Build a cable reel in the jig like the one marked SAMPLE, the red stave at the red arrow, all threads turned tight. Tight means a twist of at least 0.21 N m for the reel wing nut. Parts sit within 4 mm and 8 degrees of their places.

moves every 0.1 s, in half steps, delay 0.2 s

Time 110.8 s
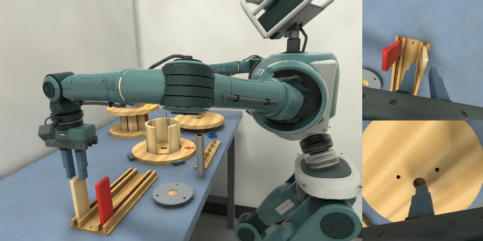C515 R521586584500600500573500568000e595529594 L434575398501600499406501533025e500516363

hold
hold
L500500500500500500475
hold
hold
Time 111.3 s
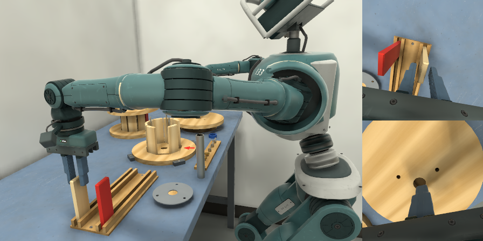C515 R521586584500600500573500568000e595529594 L434577398501600500406501533021e500517363

hold
hold
hold
hold
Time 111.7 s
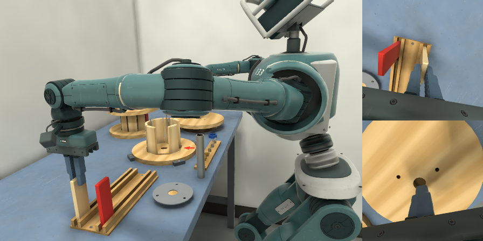C515 R521586584500600500573500568000e595529594 L434577398501600500406501533009e500517363

hold
L500478500
L502454504500502500500
L509436520500506500500
L520432538500514500500
L532448563500524500500
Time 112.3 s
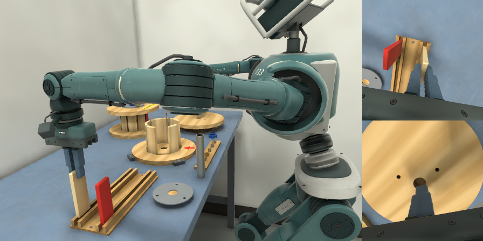C515 R521586584500600500573500568000e595529594 L435569400501600500406501535009e500514363

L544466585500534500500
L548474595500538500500e491476524
L548474598501538499500e490472531
L547474596501536499500
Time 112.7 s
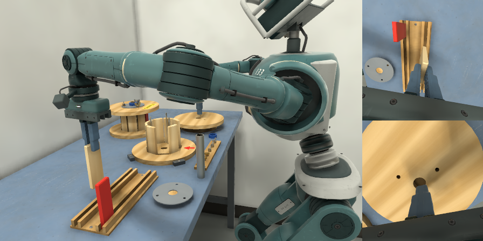C515 R521586584500600500573500568000e595529594 L443560416500600499417501556009e500509367

L547474596500536500500
L548474595500538500500
L550476596501538499500
L547476596501536499500
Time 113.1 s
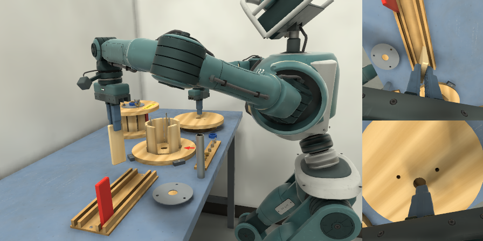C515 R521586584500600500573500568000e595529594 L454554438500600499437501577009e496504376

L548474598500538500500e486474564
L548474595500538500500e491472568
L548474595500536500500e494476571
L547474596501536499500e495480575
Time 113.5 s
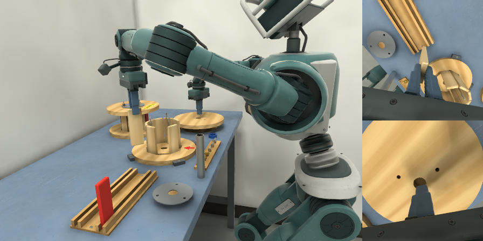C515 R521586584500600500573500568000e595529594 L466548461501600499464501593009e493499390

L547474596501536499500
L547476591500536500500
L542482581501532501500
L527502556501522501500
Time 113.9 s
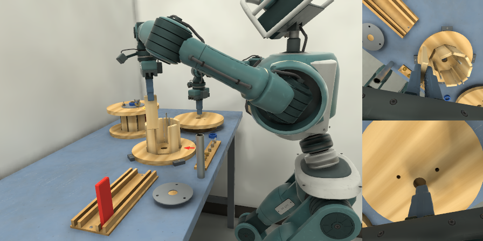C515 R521586584500600500573500568000e595529594 L475542480501600499488501599009e493495407

L514528529500512500500
L503562511
L500590503e484532496
L499602499e483536495
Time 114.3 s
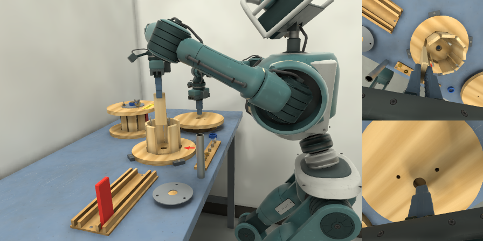C515 R521586584500600500573500568000e595529594 L480549488501600499499501600009e492498414

L499602499e481540496
L499582499e486534500
L500554500
L500526500
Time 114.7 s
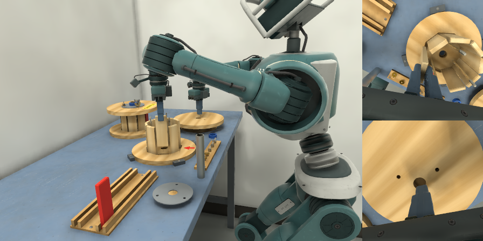C515 R521586584500600500573500568000e595529594 L480569488501600499499501600009e488506414

hold
L500500500
hold
L500500503
L499502510
L499506516
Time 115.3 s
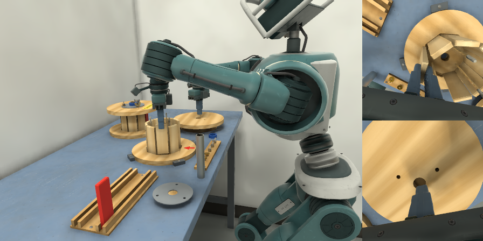C515 R521586584500600500573500568000e595529594 L480573488501600499499501600009e488508414

L499512513
L500516506
L499518501
L500516500
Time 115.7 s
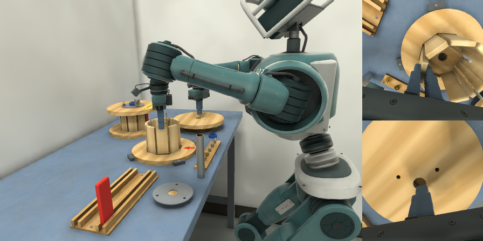C515 R521586584500600500573500568000e595529594 L479575490501600499499501600009e487509417

L500510500
hold
hold
L500504500499500499510
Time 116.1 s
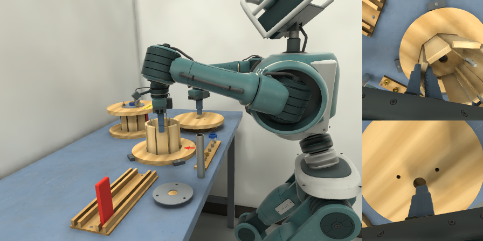C515 R521586584500600500573500568000e595529594 L479577490501600499499501600009e487510417

L500504500500500500509
hold
hold
L500494500
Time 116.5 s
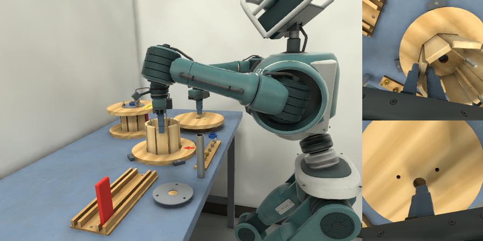C515 R521586584500600500573500568000e595529594 L479578490501600499499501600018e487510417

L500476500
L498458496500500500510
L494452478500492500500
L487456455501484499500
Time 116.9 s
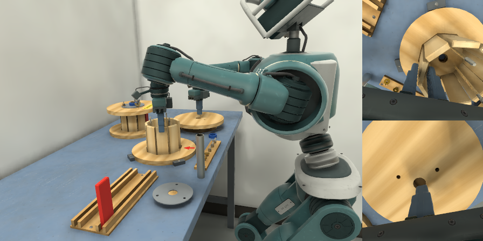C515 R521586584500600500573500568000e595529594 L479574490501600499499501600018e488508416

L479474428501474499500
L473494409500468500500e507490416
L471500399500466500500e511492412
L473500400500464500500
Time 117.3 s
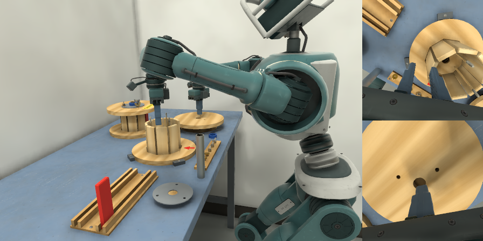C515 R521586584500600500573500568000e595529594 L476567478501600500484500599028e489505402

L471500399500464500500
L471500399499464499500
L470500400499464499500
L470500400499464501500e530512427
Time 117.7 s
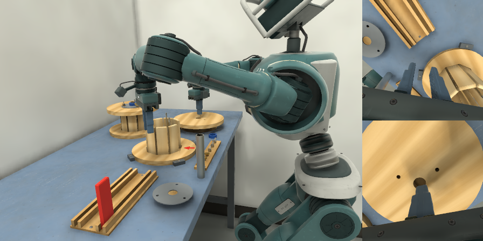C515 R521586584500600500573500568000e595529594 L469567453501600501455500589028e493506382

L471500399499464501500e536510430
L471500399500464500500e536514435
L470500400500464500500
L470500400500464500500
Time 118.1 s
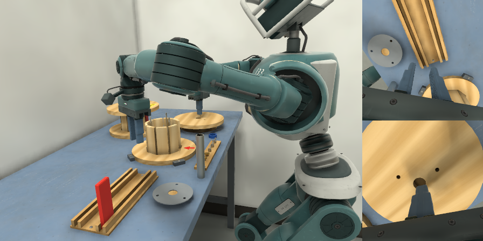C515 R521586584500600500573500568000e595530594 L463567434500600500435500576028e500510366

L471500399499464499500
L471500399497464500500
L471500402499466501500
L473500409500468500500e529512469
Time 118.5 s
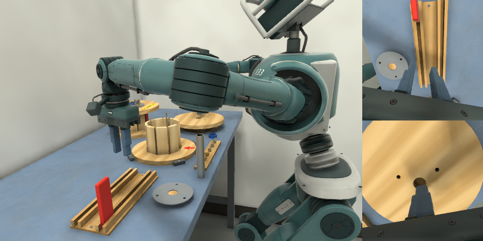C515 R521586584500600500573500568000e595529594 L455567409501600500414500552028e508515355

L479498431500474500500
L487498455499484501500
L494500478
L498500496500498500500
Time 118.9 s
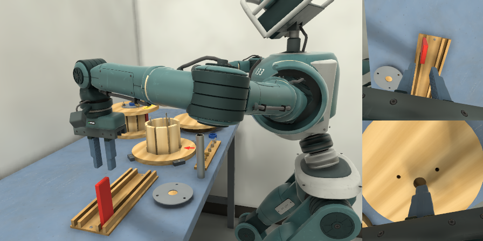C515 R521586584500600500573500568000e595529594 L451567393500600501406500534028e512517350

hold
hold
L499514499499502499497
L500526497
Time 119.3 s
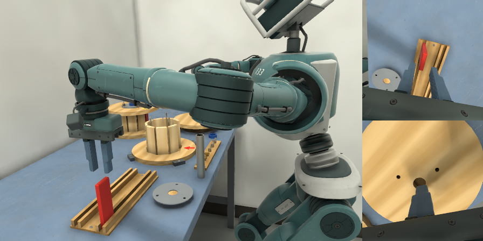C515 R521586584500600500573500568000e595529594 L451567392500600501406500533028e513518349

L500536497499500499500
L499540499
L499536499
L500526500
